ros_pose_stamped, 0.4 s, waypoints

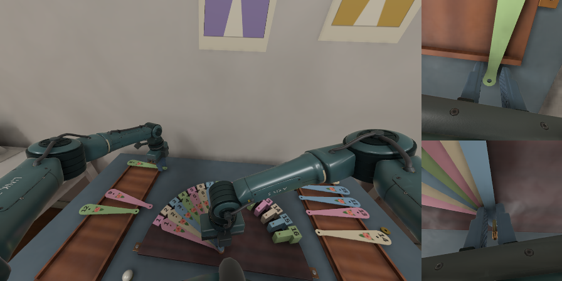R 304 3 44, -1 0 -100, 26 -97 0, 14. L 599 312 28, 0 0 -100, 99 -10 0, 25. Base. Camera 117 10 532, 82 10 -56, 11 -99 0
right_pose: {position: {x: 0.3040, y: 0.0035, z: 0.0438}, orientation: {x: -0.991, y: -0.131, z: 0.002, w: 0.002}}
right_gripper: {position: 0.0137}
left_pose: {position: {x: 0.5994, y: 0.3122, z: 0.0283}, orientation: {x: -0.743, y: -0.670, z: 0.000, w: 0.000}}
left_gripper: {position: 0.0246}
base: {forward: 0.0000, left: 0.0000, turn_left: 0.000}

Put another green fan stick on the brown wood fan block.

right_pose: {position: {x: 0.3042, y: 0.0035, z: 0.0440}, orientation: {x: -0.991, y: -0.131, z: 0.002, w: 0.002}}
right_gripper: {position: 0.0247}
left_pose: {position: {x: 0.5993, y: 0.3122, z: 0.0286}, orientation: {x: -0.743, y: -0.670, z: 0.000, w: 0.000}}
left_gripper: {position: 0.0000}
